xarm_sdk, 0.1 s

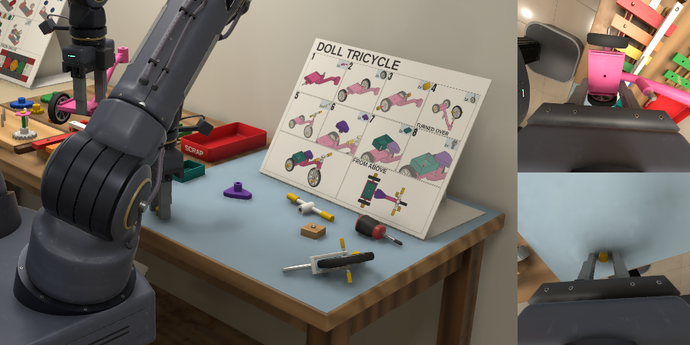R 386 58 14, 0 0 -100, -29 -96 0, 31. L 409 283 155, 0 0 -100, 94 34 0, 55. Base. Camera -520 -1000 618, 69 63 -36, 68 -73 3
right.set_servo_cartesian([385.8, 57.6, 14.1, 180.0, -0.1, -17.0])
right.set_gripper_position(240)
left.set_servo_cartesian([409.0, 283.4, 154.5, -179.9, -0.2, 109.9])
left.set_gripper_position(426)
base.move(0.0, 0.0, 0.0)

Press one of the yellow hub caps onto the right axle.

right.set_servo_cartesian([385.7, 58.1, 14.3, 180.0, 0.0, -17.0])
right.set_gripper_position(55)
left.set_servo_cartesian([409.1, 283.4, 154.8, -180.0, -0.3, 109.8])
left.set_gripper_position(337)
